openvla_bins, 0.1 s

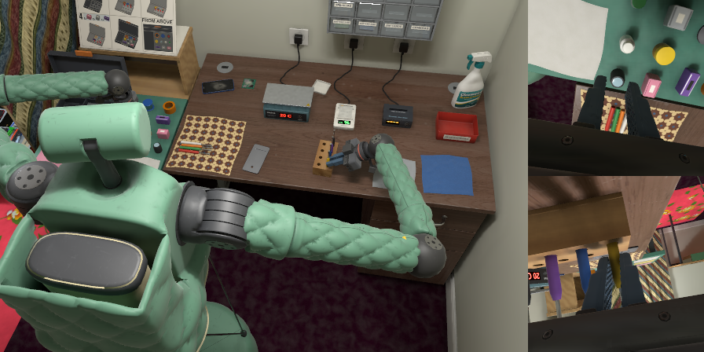R 246 -53 1803, -78 24 58, -18 80 -57, 11. L -493 -198 1828, 5 59 81, 18 -80 57, 23. Base. Camera 1673, -5 -59 -81

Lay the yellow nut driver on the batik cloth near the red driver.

128 125 125 128 128 128 0 128 128 128 128 128 128 53 128 128 128
